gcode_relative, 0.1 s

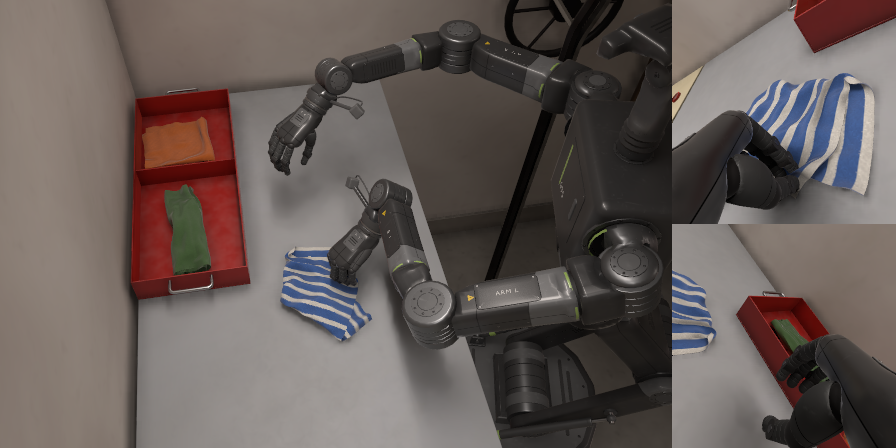R 643 -165 137, 11 13 -98, 64 75 17, 40, tips 15 19 124, 21 74 125, 4 75 125, -12 74 121, -27 77 109. L 510 42 16, 4 3 -100, -71 -70 -5, 0, tips 15 -37 125, 21 -51 126, 4 -52 126, -13 -47 122, -27 -49 109. Base. Camera 439 856 1234, 6 -61 -79, -99 -11 0

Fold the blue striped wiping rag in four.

T1 G91 G1 X0.0 Y0.0 Z0.0 A0.0 B0.0 C0.0 S40.3
T2 G91 G1 X0.0 Y0.0 Z0.0 A0.0 B0.0 C0.0 S0.3
T2 M100 (thumb) 1.1 -4.8 -4.2
T2 M100 (index) -0.4 3.3 -1.9
T2 M100 (middle) 0.0 1.7 -1.2
